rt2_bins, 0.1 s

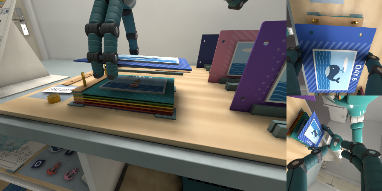R 478 -66 1002, -61 75 -26, -37 2 93, 28, tips 0 -23 145, 12 22 147, -12 22 147. L 402 113 862, 0 -1 -100, 100 -2 0, 123, tips 0 73 146, 12 -67 147, -12 -68 147. Base. Head 13 25. Camera 180 21 897, 88 21 -42, 23 -97 0

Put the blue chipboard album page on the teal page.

0 129 125 129 128 123 129 198 128 128 128 128 128 128 128 128 128 128 128 128 128 128 128 36 128 128 128 128 128 128 128 128 128 128 128 128 128 128
